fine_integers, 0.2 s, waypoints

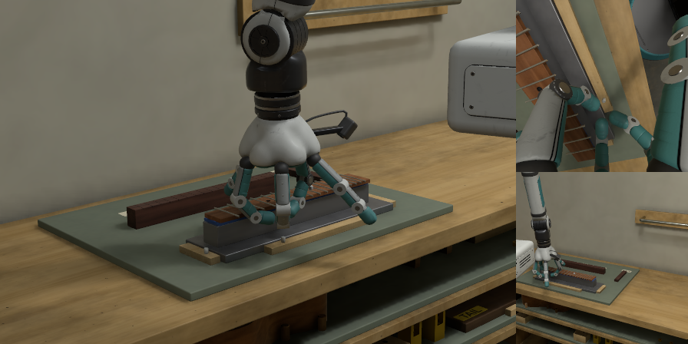R 488 -19 52, 2 -7 -100, 0 100 -7, 20, tips 0 -18 133, 112 -37 130, 10 15 133, -11 14 132, -113 -37 129. Base. Camera -119 904 415, 55 -79 -26, -82 -57 -2
48819,-1873,5194,58,31198,-1081,2020,0,-1812,13284,11235,-3666,12952,1029,1492,13253,-1083,1445,13246,-11308,-3660,12884,0,0,0

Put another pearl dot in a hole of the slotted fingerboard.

48812,-1902,3766,56,31202,-1085,1649,0,-1562,13184,11205,-3652,13028,972,1390,13206,-1007,1404,13257,-11205,-3655,12988,-4,-1,-4
